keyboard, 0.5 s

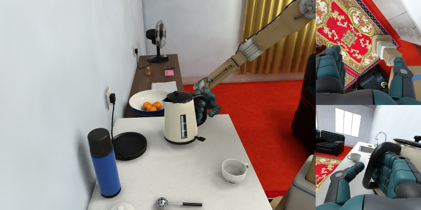R 185 572 913, -10 -4 -99, -97 -21 10, 24, tips 0 -26 180, 43 24 184, 14 24 184, -14 24 184, -43 24 184. L 801 198 341, 0 100 0, -70 0 72, 156, tips 0 97 180, 43 -93 183, 14 -93 183, -14 -93 183, -43 -93 183. Camera 701, -3 50 87, 100 6 0

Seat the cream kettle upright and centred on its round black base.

R> a61 r23 s28 i3 e7 j1 z2
